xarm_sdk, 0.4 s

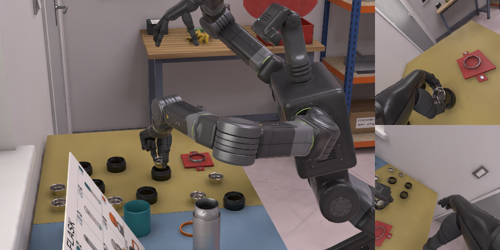R 448 -140 345, 0 0 -100, 100 0 0, 96, tips 15 -12 123, 21 106 124, 4 106 125, -13 107 122, -28 104 102. L 495 83 56, 0 0 -100, -39 92 0, 35, tips 15 -21 124, 24 -70 125, 6 -72 125, -10 -41 57, -21 -41 52. Base. Camera 425 1617 794, 0 -93 -38, -100 1 0
right.set_servo_cartesian([447.9, -140.1, 345.2, 180.0, 0.1, 90.0])
right.set_gripper_position(850)
right.move_thumb(14.9, -12.0, 123.1)
right.move_index(21.1, 105.6, 124.2)
right.move_middle(3.9, 106.3, 125.3)
right.move_ring(-12.5, 106.7, 121.6)
right.move_little(-28.1, 104.4, 102.2)
left.set_servo_cartesian([495.1, 82.7, 55.9, -179.9, -0.1, -157.0])
left.set_gripper_position(307)
left.move_thumb(15.0, -21.5, 124.2)
left.move_index(24.1, -70.4, 125.0)
left.move_middle(6.4, -71.7, 124.9)
left.move_ring(-9.7, -41.2, 57.1)
left.move_little(-21.5, -41.2, 51.8)
base.move(0.0, 0.0, 0.0)

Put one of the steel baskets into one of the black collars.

right.set_servo_cartesian([447.8, -139.9, 345.5, 180.0, 0.1, 90.0])
left.set_servo_cartesian([495.9, 83.3, 51.3, -179.9, 0.1, -156.8])
left.set_gripper_position(176)
left.move_thumb(16.7, -33.5, 121.1)
left.move_index(23.0, -64.1, 123.5)
left.move_middle(6.3, -65.8, 123.3)
left.move_ring(-10.5, -41.9, 56.5)
left.move_little(-21.1, -41.1, 52.0)
base.move(0.1, 0.1, 0.0)
